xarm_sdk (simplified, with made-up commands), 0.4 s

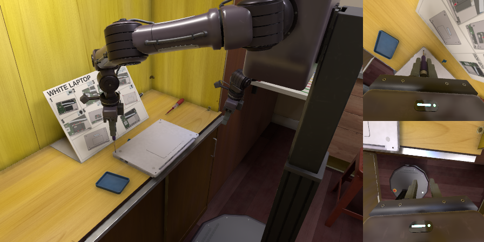R 254 -182 842, 17 3 -99, 16 -99 0, 32. L 550 218 885, 0 0 -100, 63 -77 0, 15. Base. Camera -107 846 1501, 42 -73 -54, -85 -52 5
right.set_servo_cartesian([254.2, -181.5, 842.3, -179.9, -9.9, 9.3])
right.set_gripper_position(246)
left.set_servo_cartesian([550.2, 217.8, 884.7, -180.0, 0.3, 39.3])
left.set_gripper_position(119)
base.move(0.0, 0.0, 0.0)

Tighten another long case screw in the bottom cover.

right.set_servo_cartesian([254.4, -181.2, 842.4, -179.9, -9.9, 9.3])
left.set_servo_cartesian([550.1, 216.9, 882.0, -179.8, 0.0, -8.2])
left.set_gripper_position(1)
base.move(0.0, -0.1, 0.0)
